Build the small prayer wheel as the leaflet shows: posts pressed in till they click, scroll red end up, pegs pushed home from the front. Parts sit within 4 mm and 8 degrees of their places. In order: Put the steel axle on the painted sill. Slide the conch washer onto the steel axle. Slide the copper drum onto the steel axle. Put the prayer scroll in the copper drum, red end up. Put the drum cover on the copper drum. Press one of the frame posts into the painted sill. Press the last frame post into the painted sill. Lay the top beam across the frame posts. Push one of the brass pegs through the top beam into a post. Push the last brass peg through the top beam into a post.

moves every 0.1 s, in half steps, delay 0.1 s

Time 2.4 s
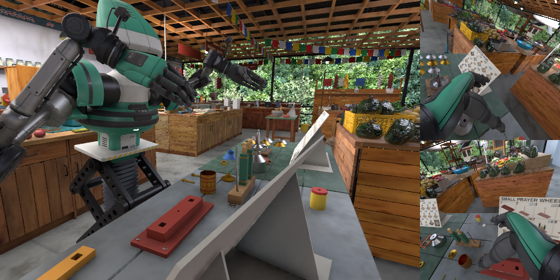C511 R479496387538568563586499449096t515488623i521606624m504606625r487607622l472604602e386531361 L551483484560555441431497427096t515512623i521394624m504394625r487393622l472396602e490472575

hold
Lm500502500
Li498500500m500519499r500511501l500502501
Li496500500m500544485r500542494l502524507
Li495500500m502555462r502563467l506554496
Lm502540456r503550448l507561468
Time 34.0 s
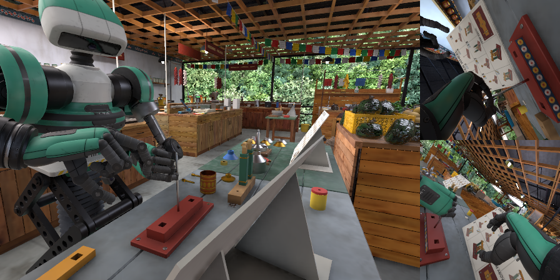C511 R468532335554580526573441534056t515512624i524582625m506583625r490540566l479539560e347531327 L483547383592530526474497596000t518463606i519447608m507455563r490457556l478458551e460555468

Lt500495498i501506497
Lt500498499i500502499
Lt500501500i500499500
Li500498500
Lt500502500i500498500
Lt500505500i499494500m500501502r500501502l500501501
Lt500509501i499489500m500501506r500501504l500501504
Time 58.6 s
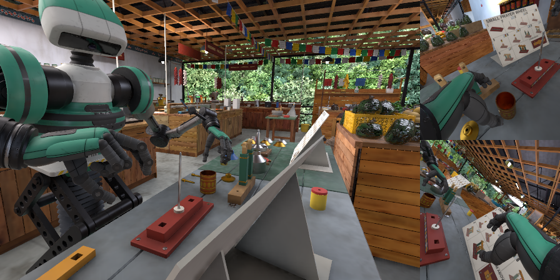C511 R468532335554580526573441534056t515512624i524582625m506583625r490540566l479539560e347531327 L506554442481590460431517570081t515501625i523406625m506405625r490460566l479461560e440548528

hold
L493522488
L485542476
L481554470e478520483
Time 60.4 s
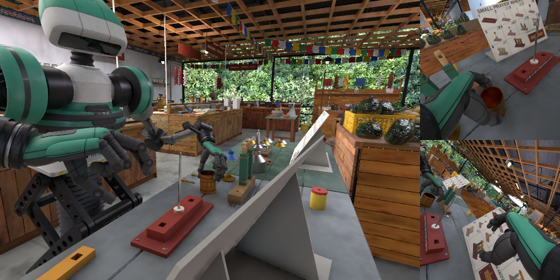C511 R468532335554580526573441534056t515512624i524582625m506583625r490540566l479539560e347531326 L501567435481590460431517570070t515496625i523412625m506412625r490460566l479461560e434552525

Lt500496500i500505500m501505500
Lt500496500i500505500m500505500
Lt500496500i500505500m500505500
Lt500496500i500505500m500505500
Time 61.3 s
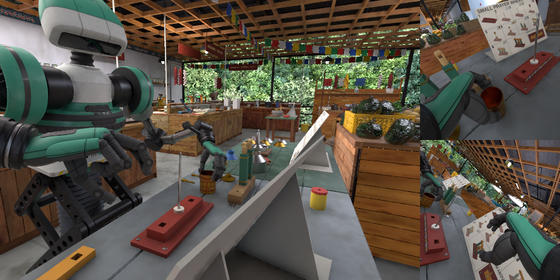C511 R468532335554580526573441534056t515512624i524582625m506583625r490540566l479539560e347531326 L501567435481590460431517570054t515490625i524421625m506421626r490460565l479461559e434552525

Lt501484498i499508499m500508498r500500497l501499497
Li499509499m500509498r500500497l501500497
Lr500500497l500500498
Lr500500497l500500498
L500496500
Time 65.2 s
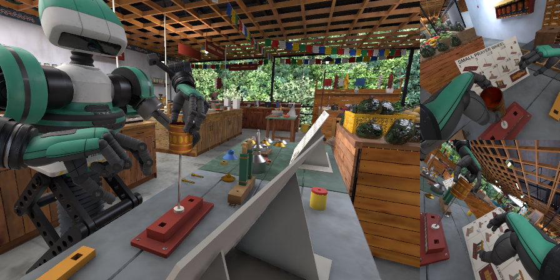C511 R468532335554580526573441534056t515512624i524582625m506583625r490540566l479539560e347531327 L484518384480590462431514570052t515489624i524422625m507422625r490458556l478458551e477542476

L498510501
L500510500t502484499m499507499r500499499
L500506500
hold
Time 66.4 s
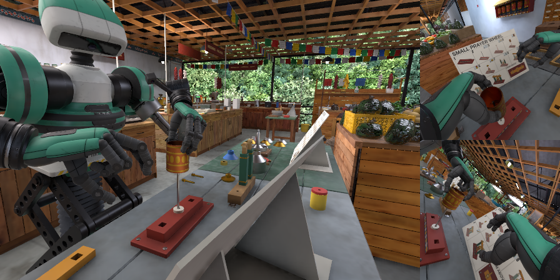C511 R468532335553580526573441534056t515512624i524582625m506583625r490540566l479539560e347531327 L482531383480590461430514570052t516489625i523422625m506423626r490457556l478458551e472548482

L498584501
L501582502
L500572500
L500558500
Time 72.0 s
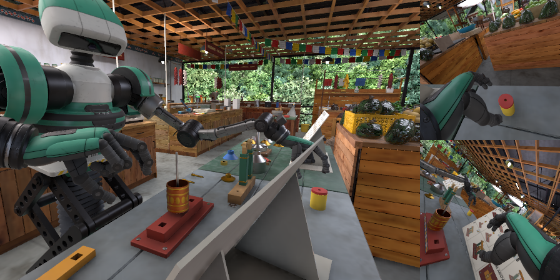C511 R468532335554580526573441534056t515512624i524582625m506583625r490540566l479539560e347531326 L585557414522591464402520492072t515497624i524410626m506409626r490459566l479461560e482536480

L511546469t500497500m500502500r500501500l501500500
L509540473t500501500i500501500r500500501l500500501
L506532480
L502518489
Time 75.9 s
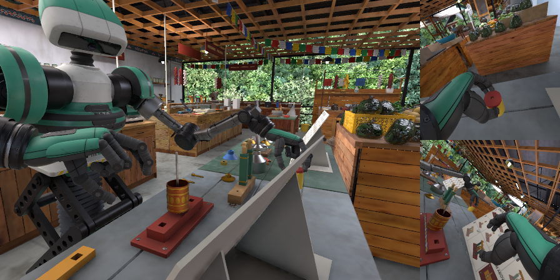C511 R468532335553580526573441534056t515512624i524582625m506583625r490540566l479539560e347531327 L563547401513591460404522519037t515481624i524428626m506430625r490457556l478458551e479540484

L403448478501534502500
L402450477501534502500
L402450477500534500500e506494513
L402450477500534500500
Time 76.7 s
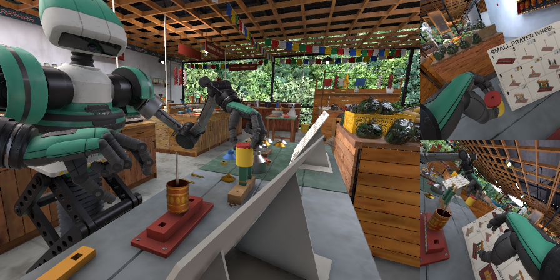C511 R468532335554580526573441534056t515512624i524582625m506583625r490540566l479539560e347531326 L523528392495592461422521559037t515481624i524428626m506430625r490457556l478458551e479540488

L404448476501534502500
L408452478500532500500
L423460480500528500500
L443470484501520502500
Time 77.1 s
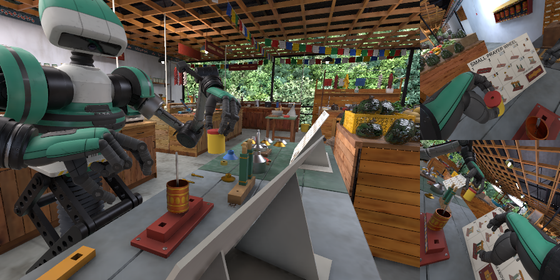C511 R468532335553580526573441534056t515512624i524582625m506583625r490540566l479539560e347531326 L504518387487592463437521575037t515481624i524428626m506430625r490457556l478458551e481538483

L469482492501512502500
L487492499
hold
hold
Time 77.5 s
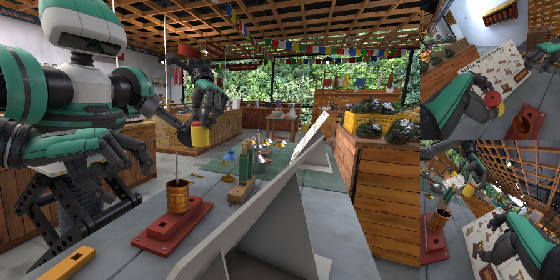C511 R468532335554580526573441534056t515512624i524582625m506583625r490540566l479539560e347531326 L496514385483592465445520581037t515481624i524428626m506430625r490457556l478458551e483536480

hold
L481502500
L461504499
L448506500501500502500t502486498m500505499
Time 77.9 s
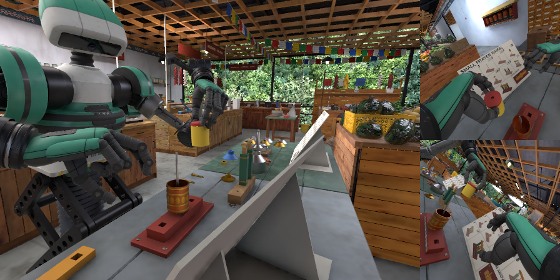C511 R468532335553580526573441534056t515512624i524582625m506583625r490540566l479539560e347531326 L495514385483592465445520581037t515481624i524428626m506430625r490457556l478458551e482536480

L446506501
L449506502
L455508500
L471512499501500502500
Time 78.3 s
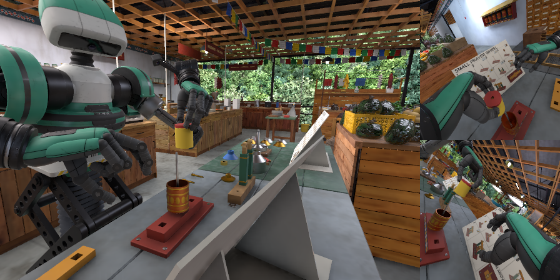C511 R468532335554580526573441534056t515512624i524582625m506583625r490540566l479539560e347531326 L485515385482592465445520581037t515481624i524428626m506430625r490457556l478458551e481538480

L487514499
L497510499
hold
hold
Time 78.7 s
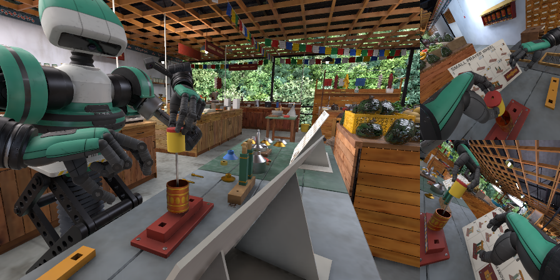C511 R468532335554580526573441534056t515512624i524582625m506583625r490540566l479539560e347531326 L481518385482592466444519581037t515481624i524428626m506430625r490457556l478458551e479540480

hold
L498502501
L499506503
L499510503
L501510502
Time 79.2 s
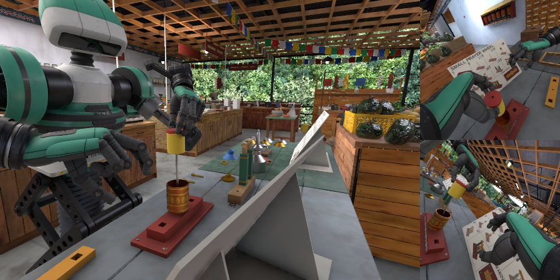C511 R468532335554580526573441534056t515512624i524582625m506583625r490540566l479539560e347531326 L481519385482592466444519581037t515481624i524428626m506430625r490457556l478458551e479540480

L500510500
L500512500
L498510501
hold
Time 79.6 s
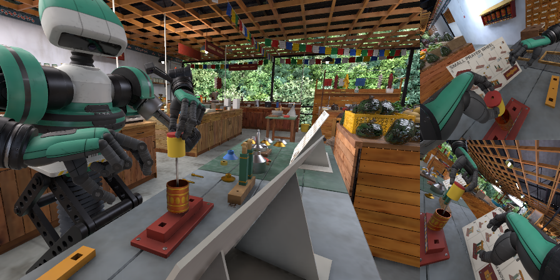C511 R468532335554580526573441534056t515512624i524582625m506583625r490540566l479539560e347531326 L481521385482592466444519581037t515481624i524428626m506430625r490457556l478458551e478542482

hold
hold
L501518497
L504538495502502499500
L504554495
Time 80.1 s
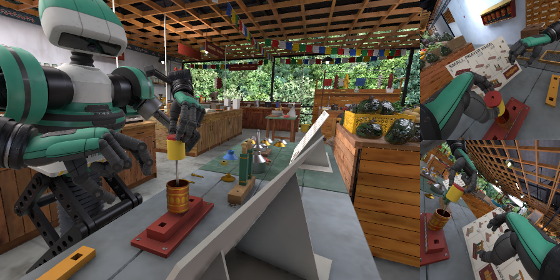C511 R468532335554580526573441534056t515512624i524582625m506583625r490540566l479539560e347531326 L481524385482592466445519581037t515481624i524428626m506430625r490457556l478458551e477542483

L502560496
L501570497
L500574500
L500570500
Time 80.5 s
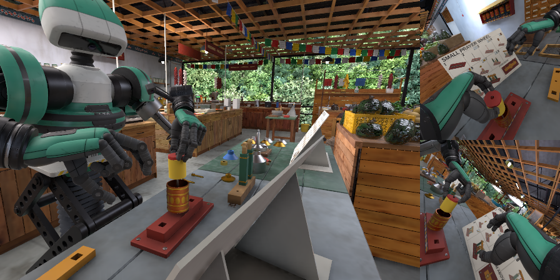C511 R468532335553580526573441534056t515512624i524582625m506583625r490540566l479539560e347531326 L481537384482592467445519582037t515481624i524428626m506430625r490457556l478458551e473547488

L501558502
L500540500
L500524500t500489498m500504498
L498510501t500491499i499506499m500503499
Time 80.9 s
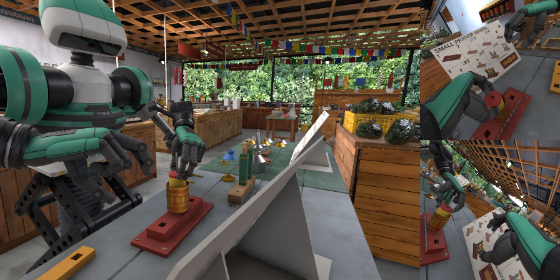C511 R468532335554580526573441534056t515512624i524582625m506583625r490540566l479539560e347531326 L482547384482592466445519582037t515481624i524428626m506430625r490457556l478458551e468551493

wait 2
L500500500
hold
Lt500495499i500503499m500502499
Lt500499500i500501500m500501500
Lt500501500i500499500m500499500
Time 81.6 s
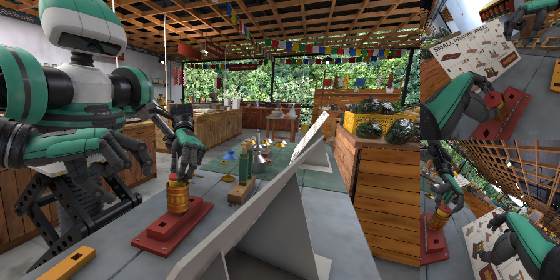C511 R468532335554580526573441534056t515512624i524582625m506583625r490540566l479539560e347531326 L481548384482592466445519582038t515482625i524428626m506430625r490457556l478458551e467551493

Lt500501500i500498500m500498500
Lt500502500i500497500m500497500
Lt500505500i500493500m500492500r500501502l500501501
Lt500507500i500491500m500490500r500502506l501502505
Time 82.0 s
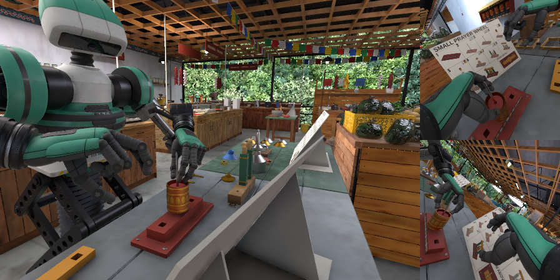C511 R468532335554580526573441534056t515512624i524582625m506583625r490540566l479539560e347531326 L481548384482592466445519582041t514483625i524426626m506428625r490457556l478458551e467551493

Lt501504500r500501504l500501503
Lr501503504l501502505
Lr500502504l500500503
hold
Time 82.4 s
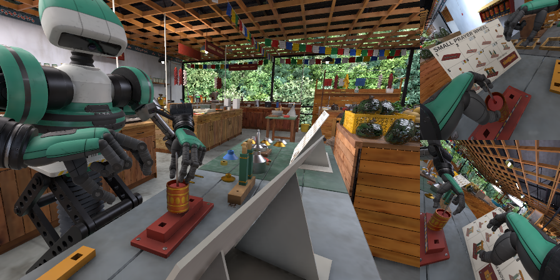C511 R468532335554580526573441534056t515512624i524582625m506583625r490540566l479539560e347531326 L481548384482592466445519582056t515489625i524418626m506418625r490459561l478460555e467551493

Lr500500502l500500502
Lr500500502
hold
hold
L506474510r500499501l501500501
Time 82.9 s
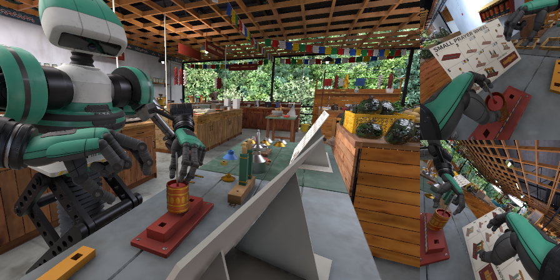C511 R468532335554580526573441534056t515512624i524582625m506583625r490540566l479539560e347531326 L481548384482592466445519582056t515489625i524417626m506418625r490461565l478460559e467551493

L513452520500498500500
L521444537500496500500
L527460549500492500500
L527480554500490500500
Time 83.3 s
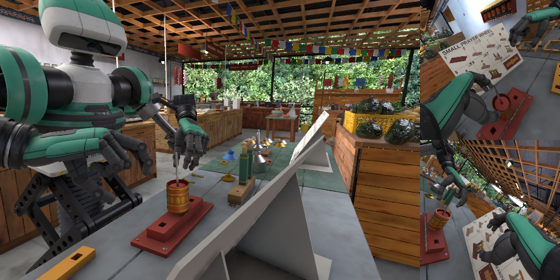C511 R468532335554580526573441534056t515512624i524582625m506583625r490540566l479539560e347531326 L484540389482592466444519580056t515489625i524417626m506418625r490460566l479460560e470549494

L523498547501490502500
L513504527501494502500
hold
L500500500
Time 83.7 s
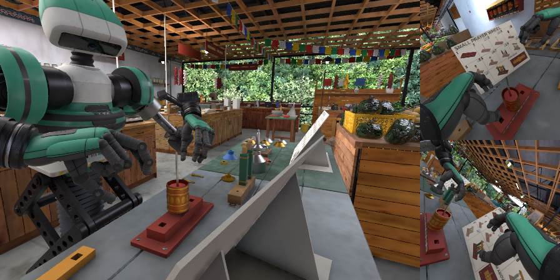C511 R468532335554580526573441534056t515512624i524582625m506583625r490540566l479539560e347531326 L488539397484592465439518577056t515489625i524417626m506418625r490460566l479460560e469547502

hold
hold
R500500500 L501500502
R500502500e499496503 L500502500e494496502
Re499490506 L500502500e489490505
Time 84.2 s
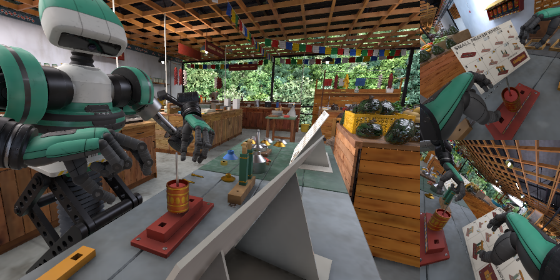C511 R468532335554580526573441534056t515512624i524582625m506583625r490540566l479539560e347531326 L488539397484592465439518577056t515489625i524417626m506418625r490460566l479460560e469547502

Re497486507 Le485482510
Re496482509 Le482476513
R498502501e498480511 Le481472515
Re496476512 Le476466515
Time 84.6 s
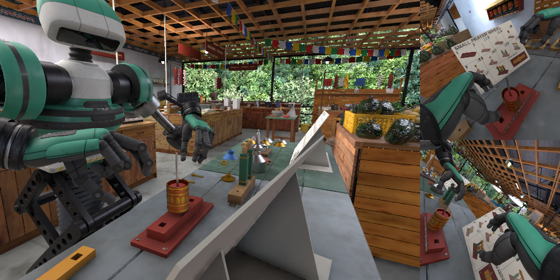C511 R468532335554580526573441534056t515512624i524582625m506583625r490540566l479539560e346528328 L488539397484592465439518577056t515489625i524417626m506418625r490460566l479460560e466544503

Re497474514 Le475464516
Re498472515 L500502500e474460514
Re498472515 Le474460514
Re499472517 Le475460513
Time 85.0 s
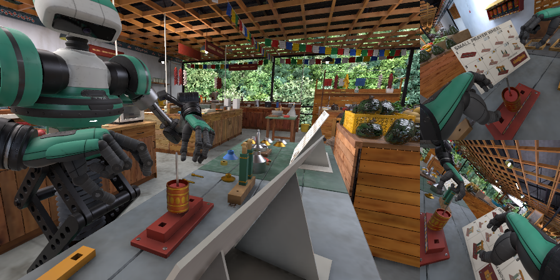C511 R468532335554580526573440534056t515512624i524582625m506583625r490540566l479539560e346523330 L488539397484592465439518577056t515489625i524417626m506418625r490460566l479460560e462537506

R498502501e499472517 Le477460512
Re501472516 L501500502500498500500e479460511
Re501472516 Le480462510
Re501476513 Le483464506
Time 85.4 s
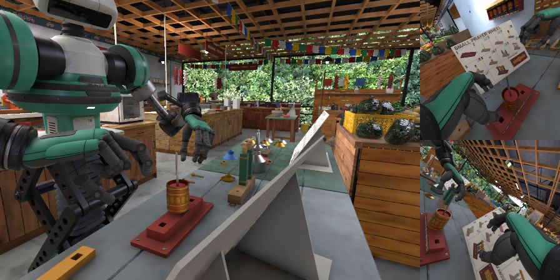C511 R468532335554580526573440534056t515512624i524582625m506583625r490540566l479539560e345518334 L488539397484592465439518577056t515489625i524417626m506418625r490460566l479460560e457529508

R500498500e501478513 Le486470504
Re502482511 L500500500e488476503
Re500486507 Le492480503
R498498501 L500498500
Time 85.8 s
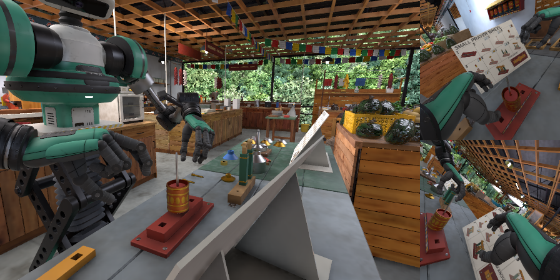C511 R468532335554580526573440534056t515512624i524582625m506583625r490540566l479539560e346514336 L488539397484592465439518577056t515489625i524417626m506418625r490460566l479460560e454523510

hold
hold
hold
hold
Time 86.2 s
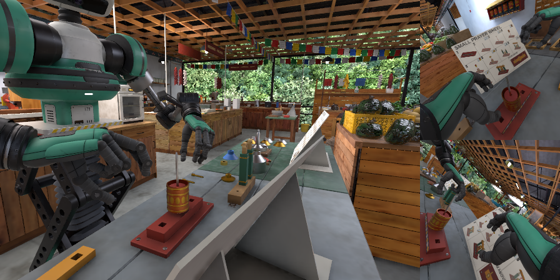C511 R468532335554580526573441534056t515512624i524582625m506583625r490540566l479539560e346513337 L488539397484592465439518577056t515489625i524417626m506418625r490460566l479460560e454521510

R500498500 L500500504
L513506527502494499500t500495500i500505500m500505500
L526514557503486501500
L538522582503480501500i500505500m500505500
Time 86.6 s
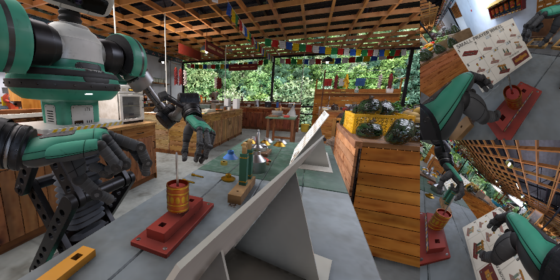C511 R468532335554580526573441534056t515512624i524582625m506583625r490540566l479539560e346513337 L490540400485593466437518575052t515487625i524420626m506420625r490460566l479460560e453521511

L544526595503476501500i500502500m500501500
L547528600503474501500t500493499i499504499m500503499r500500498l500500499
L547528600504474502500t500499500i500501500m500501500r500500499l500501500
L547528600506474501500t500495500i500503500m500503500l500500499
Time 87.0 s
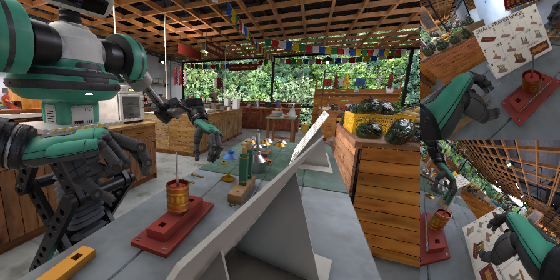C511 R468532335554580526573441534056t515512624i524582625m506583625r490540566l479539560e346513337 L499546419490593465425516564042t515481624i524425625m506424625r490460565l479460559e448516525

L547528600506474501500t500502500i500499500m501499500r500500501l500500501
L547528600504474500500
L547528600503474501500
L547528600504474502500
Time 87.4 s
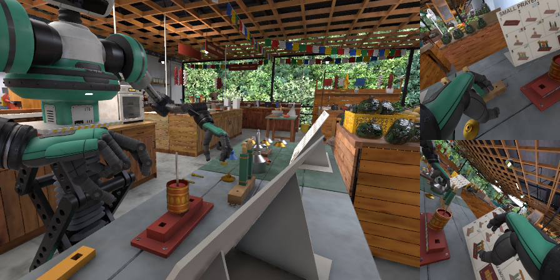C511 R468532335554580526573441534056t515512624i524582625m506583625r490540566l479539560e346513337 L508551439495594466415514550043t515482624i524424625m507424625r490460566l478461560e442509537

L547528600506474501500
L546528599506476501500
L543528594504476500500
L536522579503480501500
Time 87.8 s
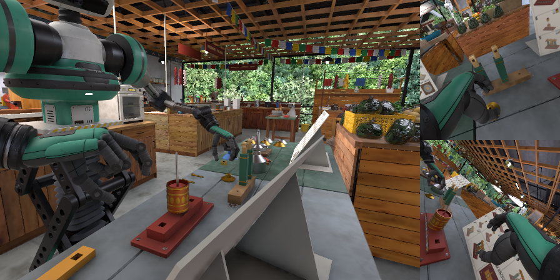C511 R468532335554580526573441534056t515512624i524582625m506583625r490540566l479539560e346513337 L517557459500595468407512535044t515483624i524424625m507424625r490460566l478461560e437503543

L529516560503484501500
L516508533
hold
hold
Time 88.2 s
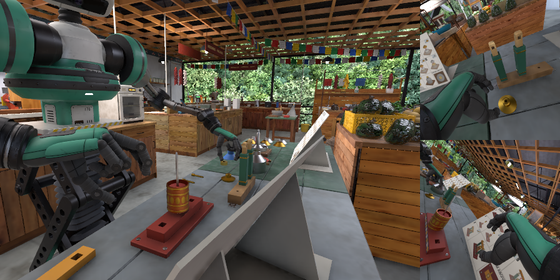C511 R468532335554580526573441534056t515512624i524582625m506583625r490540566l479539560e346513337 L522560470502595469404511526044t515483624i524424625m507424625r490460566l478461560e434502545

hold
hold
hold
L500522488
L499544477501498502500
